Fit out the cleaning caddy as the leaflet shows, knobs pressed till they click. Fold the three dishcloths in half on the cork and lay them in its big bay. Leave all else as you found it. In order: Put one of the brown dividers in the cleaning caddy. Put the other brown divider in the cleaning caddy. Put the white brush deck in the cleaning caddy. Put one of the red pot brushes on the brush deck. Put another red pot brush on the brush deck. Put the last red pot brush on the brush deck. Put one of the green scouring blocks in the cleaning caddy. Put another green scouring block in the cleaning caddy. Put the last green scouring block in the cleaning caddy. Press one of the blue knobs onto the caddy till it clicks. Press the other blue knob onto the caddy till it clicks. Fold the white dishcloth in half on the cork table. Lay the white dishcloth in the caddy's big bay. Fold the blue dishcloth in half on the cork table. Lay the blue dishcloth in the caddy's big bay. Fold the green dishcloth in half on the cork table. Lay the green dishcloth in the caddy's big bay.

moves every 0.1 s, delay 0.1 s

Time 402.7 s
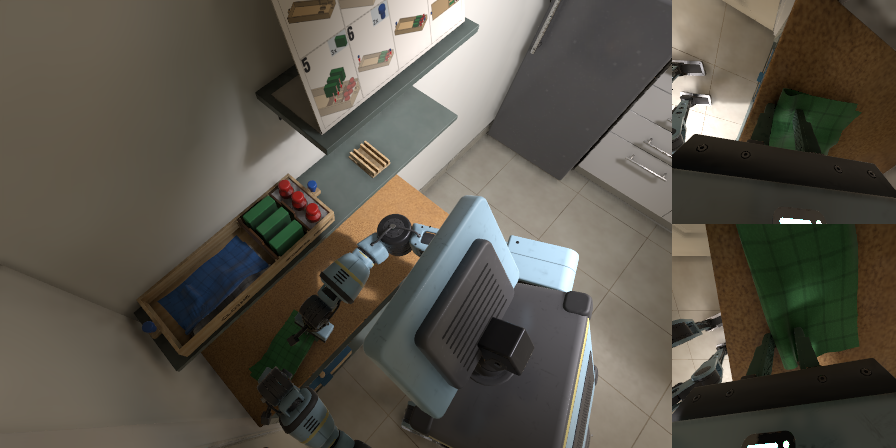C563 R468812306487598488415495553028e532742362 L446812269491599506416489554027e503788219

R497501502500500500490 L496502503500500500490
R496502502500500500490 L496502503
R496502503500500500493 L496502503500500500491
R496502503500500500493 L496502503
R496504504 L496503503
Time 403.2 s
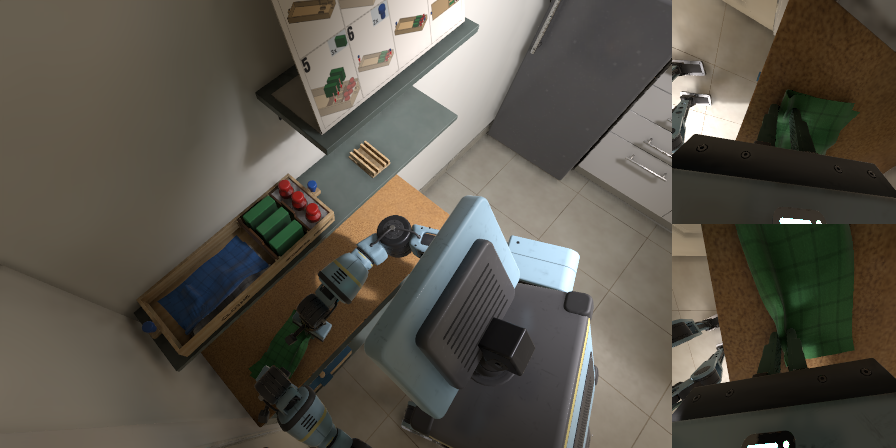C563 R466812307487598487415496553008e532742361 L444812270491599506416489554012e502787220

hold
hold
hold
R499502502
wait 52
L499501500
R500501501 L500500500
R500500501 L500500500500499500495
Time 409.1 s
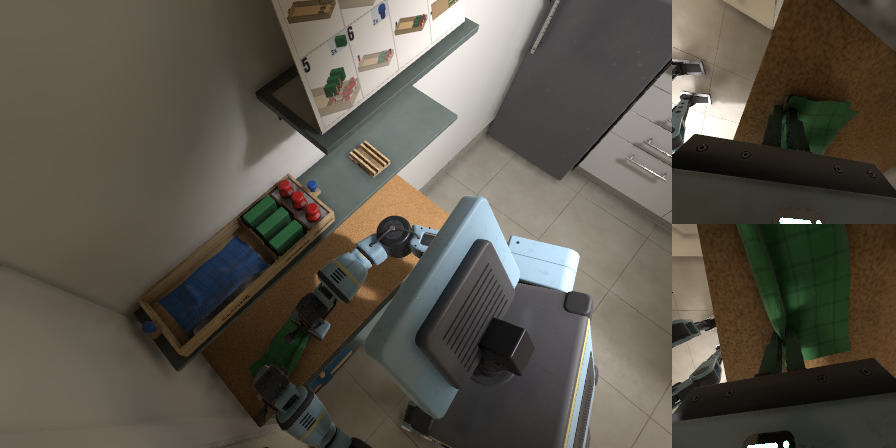C563 R466812307487598487415496553007e532742361 L444812271491599506416489554007e502787220

hold
hold
hold
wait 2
R500498500501501501500 L499498500500501501500
R500495500502501502500 L499495500501502502500
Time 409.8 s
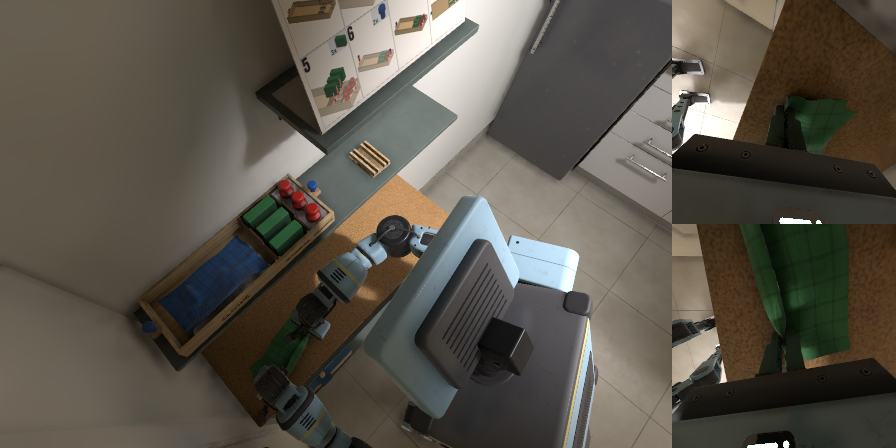C563 R466812307487598488416495553007e532742361 L444811271491599506416489553002e502787220

R500493499502501503500 L499494501501501502500
R500493499502501502500 L500494501501501502500
R501496499501501501500 L500495501
hold
hold
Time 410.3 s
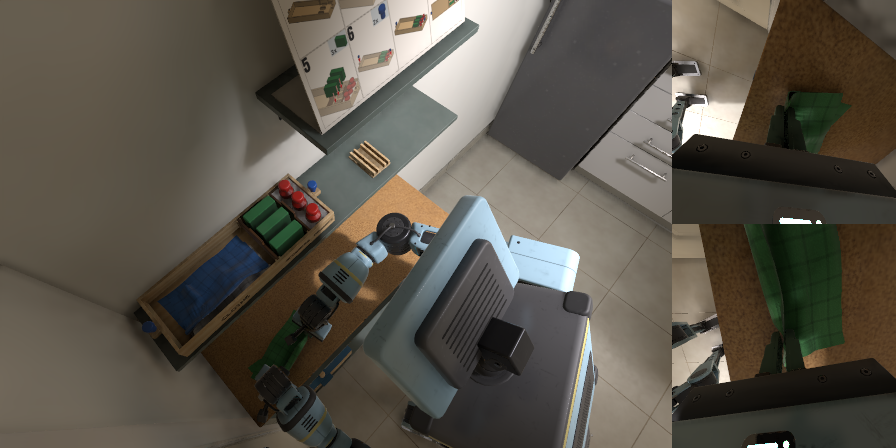C563 R466809307483598491417491555007e532740362 L443809271488599508418486555002e502787220

hold
hold
R499493500502500503500 L498494501501500503500
R497487501503501506500 L496487503502500505500
R497483502504501508500 L495484503503501506500
R498484502504501508500 L495484504503501507500
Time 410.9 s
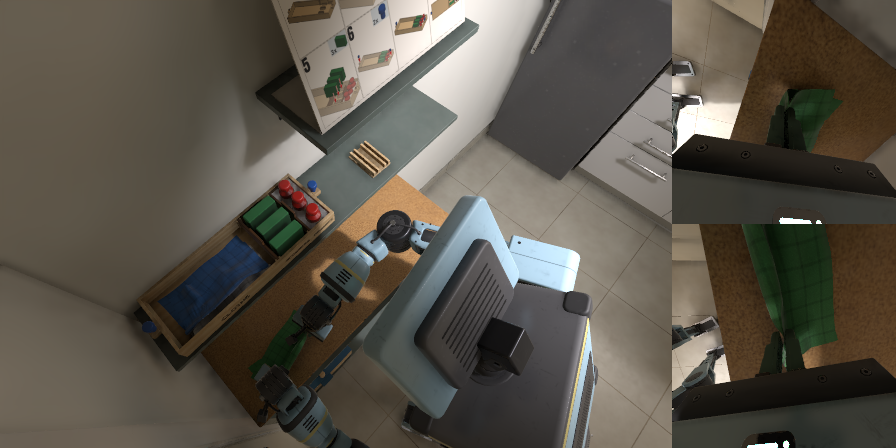C563 R465804307476597495418483555007e532737364 L442804272482598510419480555002e501787219

R497484502504501507500 L495484504503501507500
R497484502505501507500 L495484504503501506500
R497484502505501507500 L495484503503500506500
R497484501504502507500 L495484503503500506500
R498485501503502507500 L495485504503502506500
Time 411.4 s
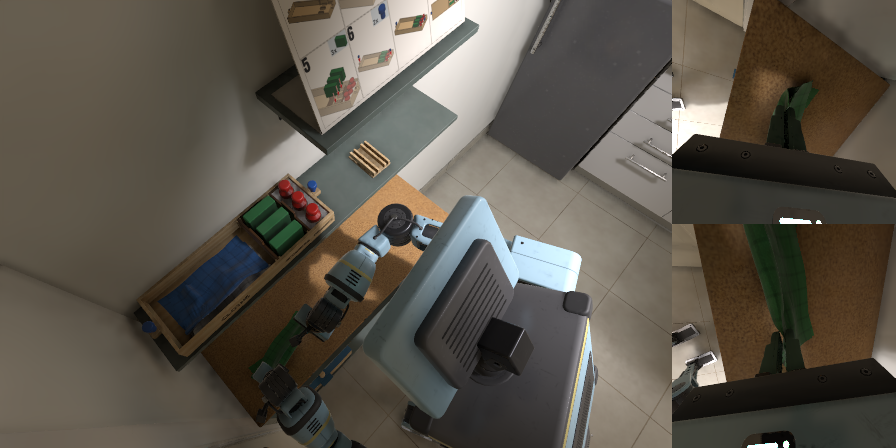C563 R463796308463593503423467555007e532732366 L439796274471594516423467554002e500786219

R499486501503502506500 L496486504503503506500
R499486501503503505500 L496486503503502506500
R499486501504503504500 L496486503503502505500e500500501
R499486501504502505500 L495486503503502505500
R499486501503502505500 L495487504503503505500
